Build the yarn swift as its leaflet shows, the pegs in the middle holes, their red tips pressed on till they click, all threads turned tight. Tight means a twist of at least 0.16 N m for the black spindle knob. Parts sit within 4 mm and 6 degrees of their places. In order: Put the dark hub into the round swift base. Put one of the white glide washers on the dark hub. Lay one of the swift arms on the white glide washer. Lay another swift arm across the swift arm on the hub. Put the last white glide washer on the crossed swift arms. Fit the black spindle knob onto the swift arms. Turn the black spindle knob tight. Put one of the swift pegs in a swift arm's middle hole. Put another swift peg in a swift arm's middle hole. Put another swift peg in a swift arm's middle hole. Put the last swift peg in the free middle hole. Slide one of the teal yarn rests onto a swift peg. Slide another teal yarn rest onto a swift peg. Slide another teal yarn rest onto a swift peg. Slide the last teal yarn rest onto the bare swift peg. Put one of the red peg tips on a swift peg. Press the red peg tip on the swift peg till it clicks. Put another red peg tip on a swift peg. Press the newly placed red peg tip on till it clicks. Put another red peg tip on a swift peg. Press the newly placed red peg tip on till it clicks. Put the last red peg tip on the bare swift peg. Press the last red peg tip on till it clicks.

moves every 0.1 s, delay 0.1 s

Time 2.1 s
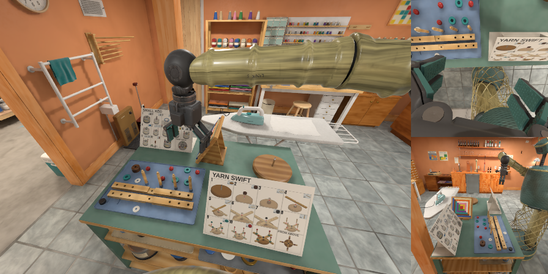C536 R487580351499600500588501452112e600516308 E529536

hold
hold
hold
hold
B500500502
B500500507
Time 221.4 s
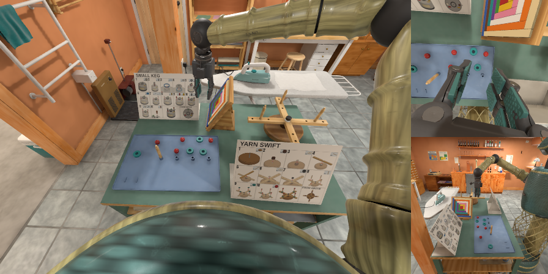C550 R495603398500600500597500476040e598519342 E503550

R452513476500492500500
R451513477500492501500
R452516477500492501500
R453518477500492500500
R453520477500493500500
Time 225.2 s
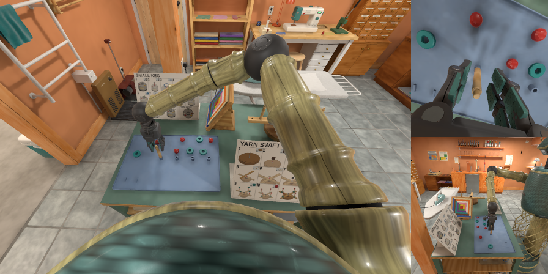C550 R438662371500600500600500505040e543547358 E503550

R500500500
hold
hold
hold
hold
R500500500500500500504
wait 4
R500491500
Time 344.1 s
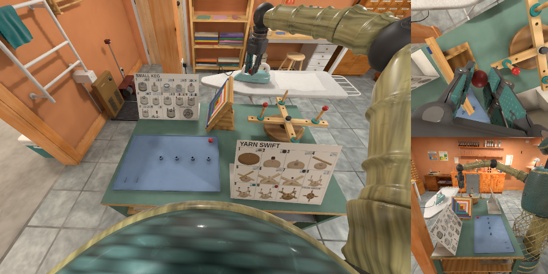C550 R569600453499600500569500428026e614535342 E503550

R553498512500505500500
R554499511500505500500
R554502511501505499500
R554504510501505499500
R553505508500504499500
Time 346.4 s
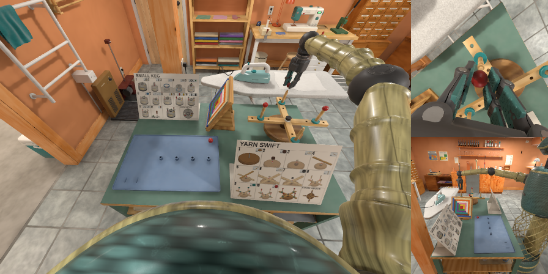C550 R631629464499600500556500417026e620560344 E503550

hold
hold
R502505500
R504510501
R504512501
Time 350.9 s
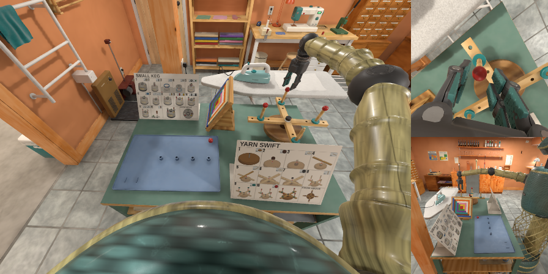C550 R632631464499600500556501417041e620561344 E503550

R499499499500500500460
hold
hold
hold
hold
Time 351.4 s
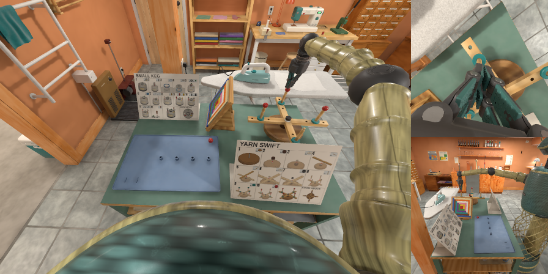C550 R632631464499600500556501417000e620561344 E503550

hold
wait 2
R499503500
R500506501499500500500
R500508505497500500500
R499507507496500500500
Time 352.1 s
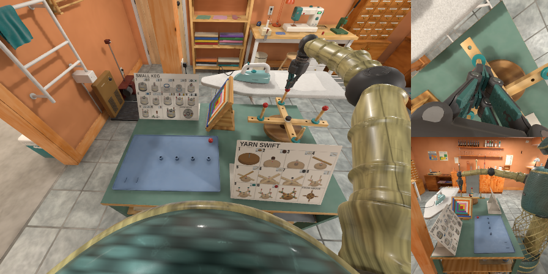C550 R633633465499600498556499417000e616564347 E503550

R497508505496500500500
R498507502
R500507500499500499500
R501510501499500499500
R500512502
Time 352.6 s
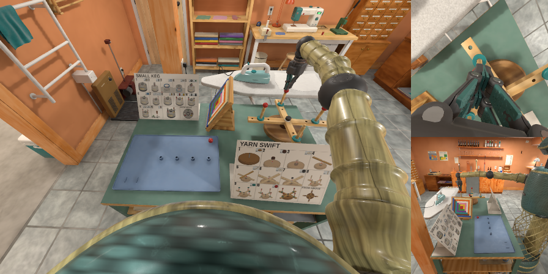C550 R633636467499600495556496417000e605572353 E503550

R498513502498500500500e467525511
R499509500e471521509
R498509499e486512504
hold
hold
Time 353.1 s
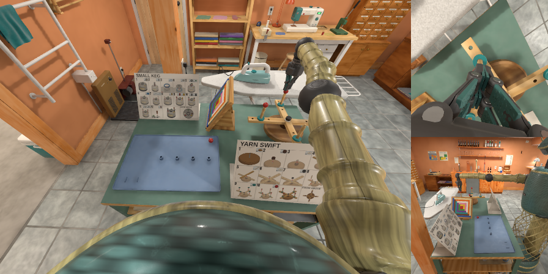C550 R633637467499600494556495417000e595578356 E503550

R501505500500500500500e517493495
R500502499
R501499498
R501497498501500501500
R499494499502500500500
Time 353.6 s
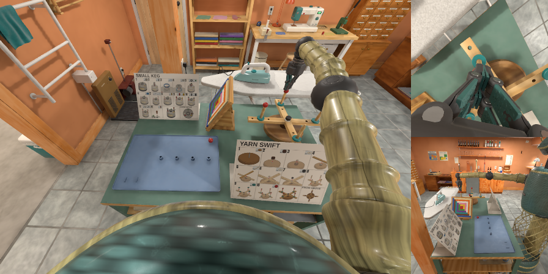C550 R632636466499600494556496417000e605572353 E503550

R499492497502500500500
R500491495503500500500
R500491494505500500500
R499494494
hold
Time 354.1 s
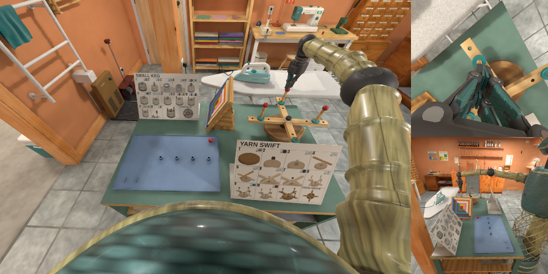C550 R632632464500600500556500417000e619562345 E503550

hold
hold
hold
hold
R499492500
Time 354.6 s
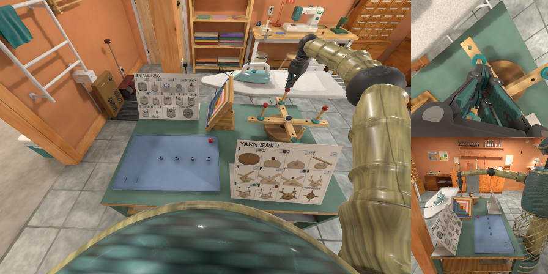C550 R632632464500600500556500417000e620562345 E503550

R498483499
R496470495
R493463489
R487463479500498500500
R480470468500495500540
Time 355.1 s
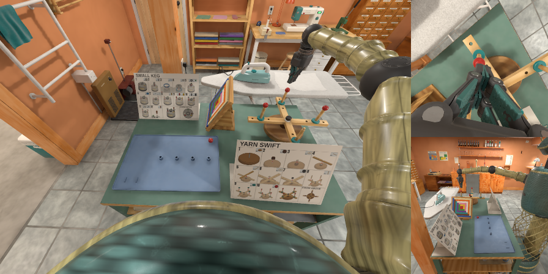C550 R629618459500600500557500418000e626551339 E503550

R475482459500492500540e538468465
R472492454500491501540
R470499453499490501527
R469502453499489501500
R469503453499489501500
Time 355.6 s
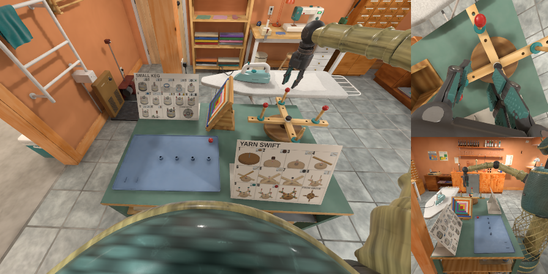C550 R614613436500600501570500428041e645539320 E503550

R469503452499488501500
R468503453499488501500
R467504454498488501500
R465504456498488500500
R463506458499487500500
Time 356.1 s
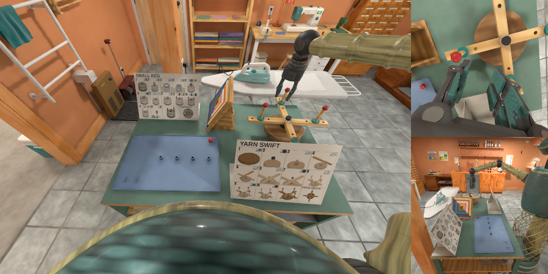C550 R597615411500600500584500445041e655536308 E503550

R460507462499487501500
R457509465499487501500
R454511469499487500500
R451512473499487500500
R450513479499488501500
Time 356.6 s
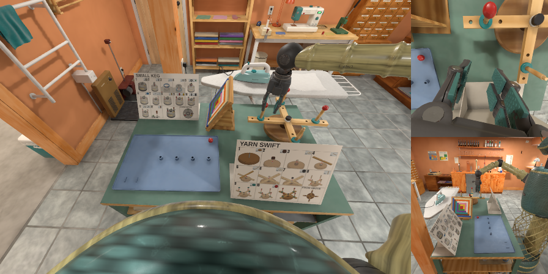C550 R574619394501600500594500467041e654534308 E503550

R449515484499488501500
R448516490500488501500
R447517495500488500500
R446518500500488500500
R447518504500488501500
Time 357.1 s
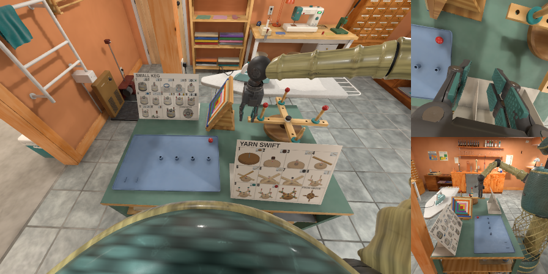C550 R546628389501600500599499489041e639533324 E503550

R448518508500489501500
R450519511500489500500
R451522514500490500500
R453527514500491501500
R461535512501493501500
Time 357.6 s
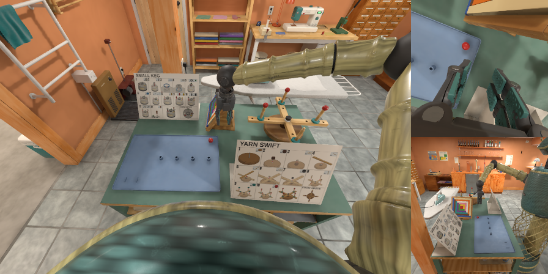C550 R520640395500600499600500508041e618539341 E503550

R469543509501495501500
R480548506
R490551504501499500500
R496549502
R500543501e495528507
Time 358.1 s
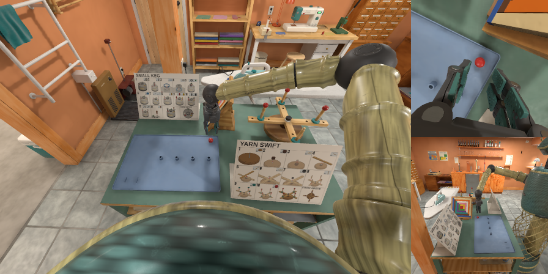C550 R509665398500600500599500513041e605553351 E503550

R501531500
R501521499
R500509500
hold
hold
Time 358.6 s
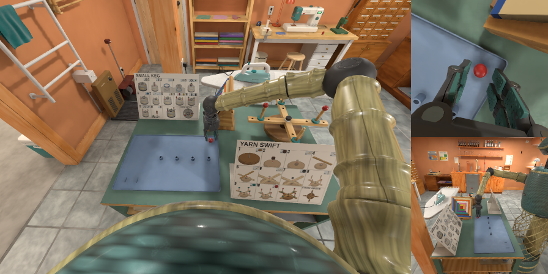C550 R509675398500600500599500513041e604559352 E503550

hold
hold
hold
R501500500
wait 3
R500506500
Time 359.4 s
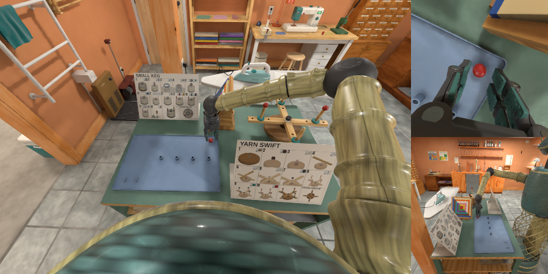C550 R510675398500600500599500513041e604559352 E503550

R500511501
R500515501
R499514502
R499513501
R500511500
